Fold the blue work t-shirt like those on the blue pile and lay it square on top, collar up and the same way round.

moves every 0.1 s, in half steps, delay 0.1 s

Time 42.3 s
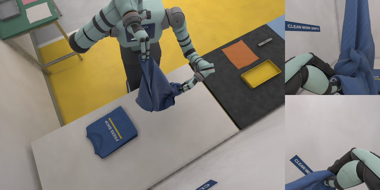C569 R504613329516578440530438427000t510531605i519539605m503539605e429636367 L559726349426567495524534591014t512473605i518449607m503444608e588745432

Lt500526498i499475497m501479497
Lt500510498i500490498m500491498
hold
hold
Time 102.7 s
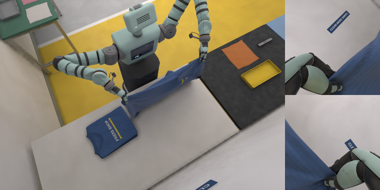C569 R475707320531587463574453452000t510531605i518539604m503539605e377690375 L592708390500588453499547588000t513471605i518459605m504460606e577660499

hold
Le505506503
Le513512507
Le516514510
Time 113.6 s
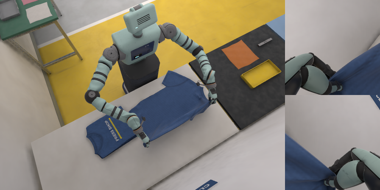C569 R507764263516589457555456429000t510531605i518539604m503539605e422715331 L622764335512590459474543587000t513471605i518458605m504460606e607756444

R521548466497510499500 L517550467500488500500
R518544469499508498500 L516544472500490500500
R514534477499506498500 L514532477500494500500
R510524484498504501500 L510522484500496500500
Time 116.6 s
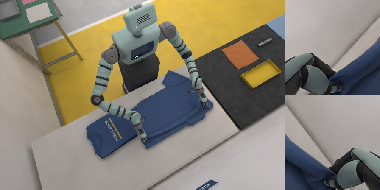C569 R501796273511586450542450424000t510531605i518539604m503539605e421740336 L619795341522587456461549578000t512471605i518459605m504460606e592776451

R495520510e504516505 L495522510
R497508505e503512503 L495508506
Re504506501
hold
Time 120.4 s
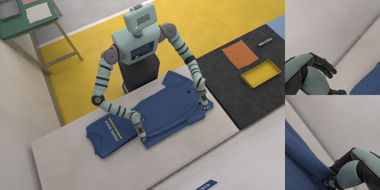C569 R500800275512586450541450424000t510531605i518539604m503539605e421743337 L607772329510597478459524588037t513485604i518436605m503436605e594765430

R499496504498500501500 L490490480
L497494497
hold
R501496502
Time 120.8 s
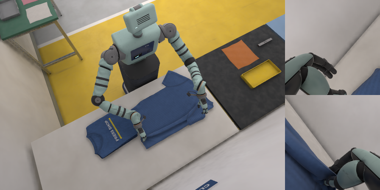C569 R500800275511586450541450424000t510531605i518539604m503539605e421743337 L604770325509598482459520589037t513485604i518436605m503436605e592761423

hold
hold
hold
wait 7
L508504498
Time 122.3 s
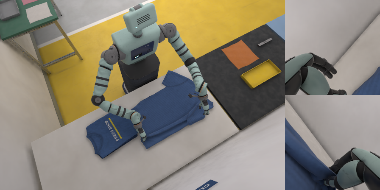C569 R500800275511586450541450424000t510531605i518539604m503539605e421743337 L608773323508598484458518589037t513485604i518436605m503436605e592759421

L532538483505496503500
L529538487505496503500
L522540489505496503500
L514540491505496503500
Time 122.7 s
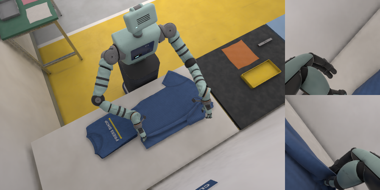C569 R500800275511586450541450424000t510531605i518539604m503539605e421743337 L615781319506599487455514588037t513485604i518436605m503436605e591757418

L509542495504496501500
L506544498
L502546499
L501546502
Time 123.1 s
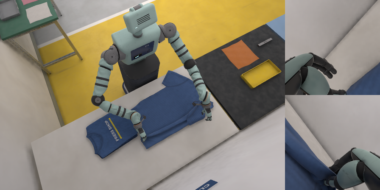C569 R500800275511586450541450424000t510531605i518539604m503539605e421743337 L618793317505599491452510587037t513485604i518436605m503436605e589756414

L501542502
L501534502
L499524503
Lt500499501
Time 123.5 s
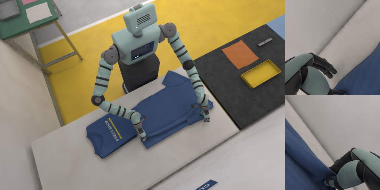C569 R500800275511586450541450424000t510531605i518539604m503539605e421743337 L618803317505599491452511587037t513485604i518436605m503436605e587757413

L499502504
hold
hold
Lt500501500
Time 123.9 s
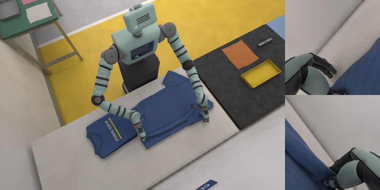C569 R500800275512586450541450424000t510531605i518539604m503539605e421743337 L618804317506599491452511587035t513484605i518436605m503436605e586757413

Lt500495500i500505500m500505500
hold
Li500505500m500506500
Lt500495500i500505500m500506500
Lt500495500i500505500m500506500
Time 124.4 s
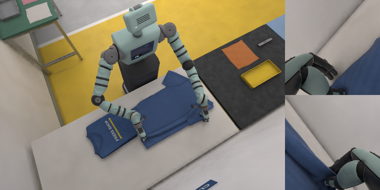C569 R500800275512586450541450424000t510531605i518539604m503539605e421743337 L618804317505599491452510587028t513481605i518441605m503441606e586757413

Lt500495500i500506500m500506500
Lt500495500i500506500m500506500
Lt500495500i500506500m500506500
Lt500495500i500506500m500506500
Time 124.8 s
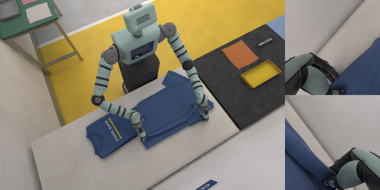C569 R500800275512586450541450424000t510531605i518539604m503539605e421743337 L618804317505599491452511587018t512478605i518446606m503447606e586757413

Lt500494500i500506500m500506500
Lt500494500i500506500m500506500
Lt500493499i500507499m500506499
Lt500493499i500507498m500507499
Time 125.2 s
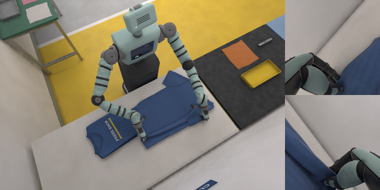C569 R500800275512586450541450424000t510531605i518539604m503539605e421743337 L618804317505599491452511587006t512473605i518453606m503455606e586757413

Lt501493499i500507498m500506499
Lt501493498i500504499m500502499
Lt502481493i499511495m501506496
Lt504470486i497519491m501510494
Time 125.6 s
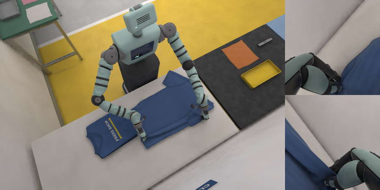C569 R500800275512586450541450424000t510531605i518539604m503539605e421743337 L618804317506599491452511587000t512470605i518458606m503459606e586757413

Lt504467483i496521489m501512493
hold
Lt505467483
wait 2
L498490507498500501500t505467483
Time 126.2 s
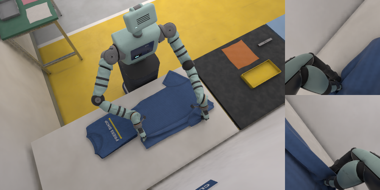C569 R500800275512586450541450424000t510531605i518539604m503539605e421743337 L618804317506599491452511587000t512469605i518459605m504460605e586757413

L497480509497500499500
L493466513495500497500
L491454518492500496500t505467483
L491450519491500497500m501512494e517510528
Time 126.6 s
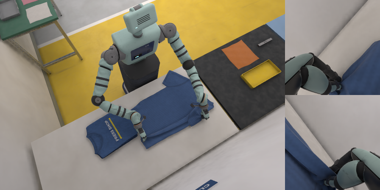C569 R500800274511586450541450424000t510531605i518539604m503539605e421743337 L617800318506599489453513587000t512469605i518459605m504459605e588759416

L491452518491500497500i496521489e515506522
L494462514495500497500e509504514
L497474509497500499500t506467483m502512493e504502507
L497486505497500499500t506474485m502511493e503500501
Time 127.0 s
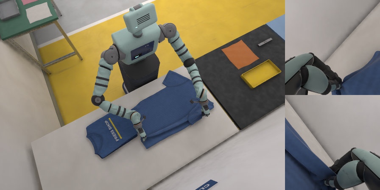C569 R500800275512586450541450424000t510531605i518539604m503539605e421743337 L616792321509598483453519586000t511467605i518462604m503460606e591762422

hold
hold
Lt502500500i500496501m501498499
hold
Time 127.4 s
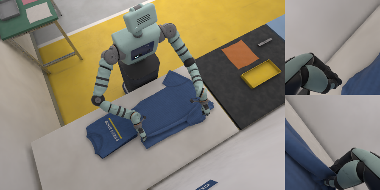C569 R500800275511586450541450424000t510531605i518539604m503539605e421743337 L615790321510598482453521586000t510461603i517465603m503461605e591762423

Lt503496499i499500500m501500498
Lt506475486i498517491m501509494
L501498497503500501500t504485493i499509496m500503497
L501500491505500503500t502508500i501489502m500493499
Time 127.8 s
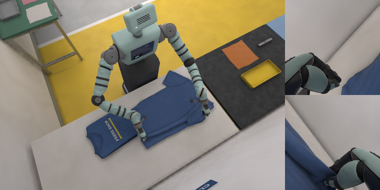C569 R500800275511586450541450424000t510531605i518539604m503539605e421743337 L615790321510598482453521586000t510461603i517460605m504458605e591762423

L502502487508500504500t502521502i502478503m499482502
L501504483508500504500t501523502i502479502m499480501
L501510483508500506500t500520502i500484500m500486501
L503512484510500505500t500510500m500493499
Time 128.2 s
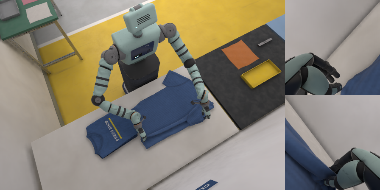C569 R500800275511586450541450424000t510531605i518539604m503539605e421743337 L616791318507599487453515587018t512475604i519445607m503443606e590758418

L504512486510500505500
L501514489510498505500
L500516494510498505500t501500501i499500499m501500500
L499518496508500504500m501501500
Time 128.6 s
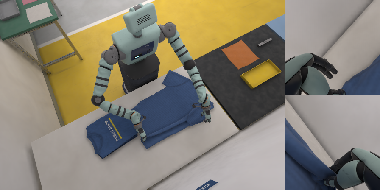C569 R500800275511586450541450424000t510531605i518539604m503539605e421743337 L617795315503600495452506587035t512484604i519437606m503437605e587752410

L500520500
L499524503
L499526504500500500500
L499526504
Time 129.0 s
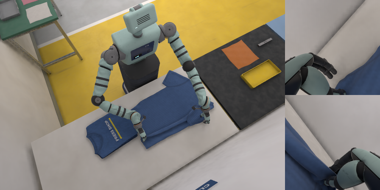C569 R500800275511586450541450424000t510531605i518539604m503539605e421743337 L616800314501600498452502588034t513484605i518437605m504437605e584749406

L499520504
L499514504
L500510506
hold
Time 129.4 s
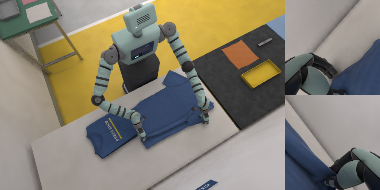C569 R500800275512586450541450424000t510531605i518539604m503539605e421743337 L617805314501600499452502588034t512484605i518437605m504437605e582748404

hold
Lt501500500
hold
hold
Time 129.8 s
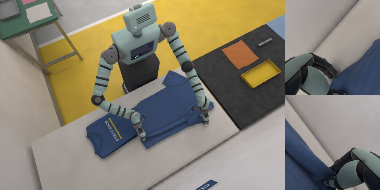C569 R500800275512586450541450424000t510531605i518539604m503539605e421743337 L616805314501600499452501588034t512484604i518437605m504437605e582747403

L500510506508500504500
L499510509513500507500e462432447
L497508509e470450464
hold
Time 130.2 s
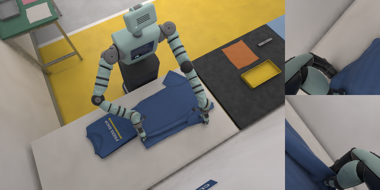C569 R500800275512586450541450424000t510531605i518539604m503539605e421743337 L616805314498600504452495588032t513482604i518437605m504437605e578739397

L499506509t501503500
hold
Lt501504501
Lt500501501i500502500m500503500
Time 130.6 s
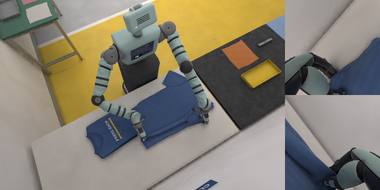C569 R500800275512586450541450424000t510531605i518539604m503539605e421743337 L616805314498600505452495587031t513482604i518437605m504438605e576736395

Lt500498501i500504500m500505500
hold
Lt500497500i500504500m500505500
Lt501497500i500504500m500505500
Lt501497500i500504500m500505500
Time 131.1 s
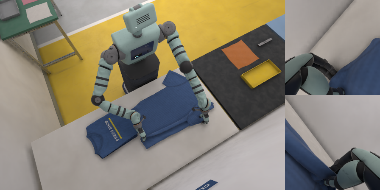C569 R500800275512586450541450424000t510531605i518539604m503539605e421743337 L616805315498600505452494587026t512480604i518441605m504443605e576736395

Li500504500m500505500
Lt500496500i500504500m500505500
Li500504500m500505500
Lt501500500i500504500m500505500
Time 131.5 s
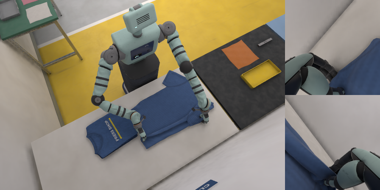C569 R500800275512586450541450424000t510531605i518539604m503539605e421743337 L616805315498600505452494587020t512480604i518446605m504449605e576736395

Li500504500m500505500
Li500504500m500505500
Li500505500m500505500
Li500505500m500505499
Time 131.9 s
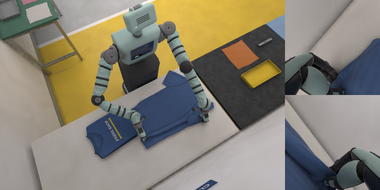C569 R500800275512586450541450424000t510531605i518539604m503539605e421743337 L616805315498600505452494587015t512480604i518451605m504455606e576736395

Li500505500m500506499
Li500505500m500505500
Li500505499
Li500506499
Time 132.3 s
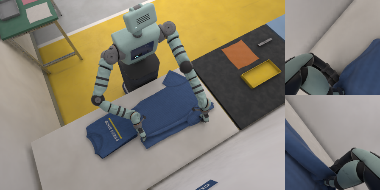C569 R500800275512586450541450424000t510531605i518539604m503539605e421743337 L616805315498600505452494587009t512480604i518456606m504460605e576736395

Lt501492499m500502498
Lt502480495i499510495m500506496
Lt503469489i498516491m501510494
L500506506t504469487i497515491m502510494
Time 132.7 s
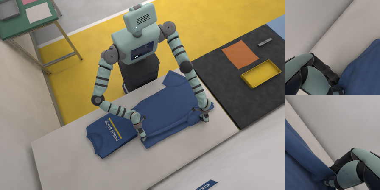C569 R500800275512586450541450424000t510531605i518539604m503539605e421743337 L616805315498600505452494587002t513477604i518464603m503462605e576736395

Lt504469487
Li497517490
Lt504470487i497518489
hold
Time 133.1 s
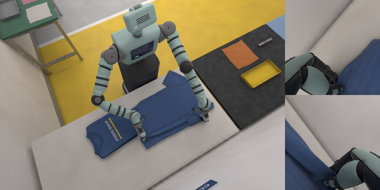C569 R500800275512586450541450424000t510531605i518539604m503539605e421743337 L616805315498600505452495587000t513474604i518462604m503464604e576736395

Lt504470487i497519489
L501504504t504469487e510520512
L505494503496500499500e535554539
L499482509492500496500e558584570
L490466520487500493500e558582582
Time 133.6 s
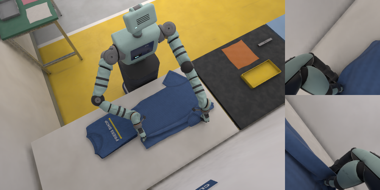C569 R500800274512586450541450424000t510531605i518539604m503539605e421743337 L617804314498600503452496587000t513474604i518462604m503464604e579741399

L486454528482500491500t504469486e546562573
L486446528481502491500
L486448528483502493500
L486454530485500492500
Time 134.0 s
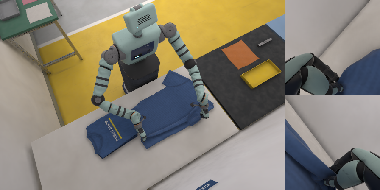C569 R500800275512586450541450424000t510531605i518539604m503539605e421743337 L615795318505599491452510587000t513473604i518461604m503464604e590755415

L487458531487500492500
L484458535487500493500
L482460537488500495500
L484470535491500497500
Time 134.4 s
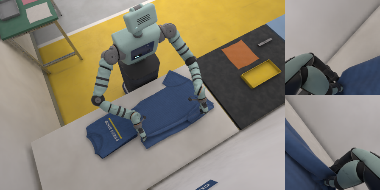C569 R500800275512586450541450424000t510531605i518539604m503539605e421743337 L612787324510598482453520586000t513473604i518461604m503464604e594761425

L489480525494500495500
L493490513
hold
L501498502
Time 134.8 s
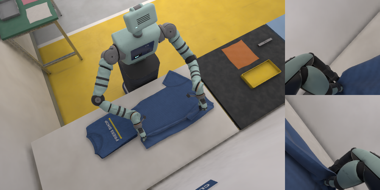C569 R500800275511586450541450424000t510531605i518539604m503539605e421743337 L610783329513597477454526585000t513473604i518461604m503464604e596764431

L501496502
hold
hold
hold
hold
